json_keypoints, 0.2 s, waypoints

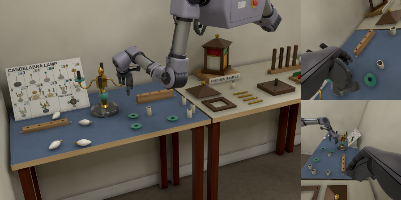R 395 -256 376, -21 25 -94, 66 75 5, 0, tips 15 41 124, 21 52 125, 5 49 125, -12 41 60, -27 39 55. L 438 251 160, 0 0 -100, -74 68 0, 66, tips 15 -6 124, 24 -88 126, 5 -87 125, -11 -40 66, -27 -38 59. Base. Camera -943 1234 831, 71 -58 -40, -65 -76 -5
{"right": {"points": [420.4, -286.0, 489.3, 388.1, -263.4, 375.5, 401.3, -248.4, 376.5], "thumb": [14.9, 41.2, 124.0], "index": [20.8, 51.6, 125.3], "middle": [5.0, 49.0, 124.8], "ring": [-11.6, 41.4, 60.2], "little": [-27.3, 38.6, 55.0]}, "left": {"points": [437.9, 251.0, 280.0, 406.2, 280.1, 160.0, 469.6, 222.0, 160.0], "thumb": [14.9, -6.3, 124.4], "index": [24.2, -87.6, 125.7], "middle": [5.0, -87.1, 125.5], "ring": [-11.3, -40.4, 66.1], "little": [-27.1, -37.6, 59.4]}, "base": [0.0, 0.0, 0.000]}

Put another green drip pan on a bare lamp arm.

{"right": {"points": [420.4, -286.0, 489.2, 388.1, -263.3, 375.4, 401.3, -248.3, 376.4], "thumb": [15.8, 45.1, 122.9], "index": [20.8, 49.3, 124.5], "middle": [5.0, 48.7, 123.9], "ring": [-11.5, 41.4, 60.3], "little": [-27.3, 38.6, 55.1]}, "left": {"points": [429.9, 245.9, 228.2, 400.6, 278.1, 108.4, 458.8, 214.6, 108.0], "thumb": [14.8, -5.9, 124.4], "index": [24.5, -87.8, 125.7], "middle": [5.0, -87.2, 125.5], "ring": [-11.4, -40.4, 66.2]}}
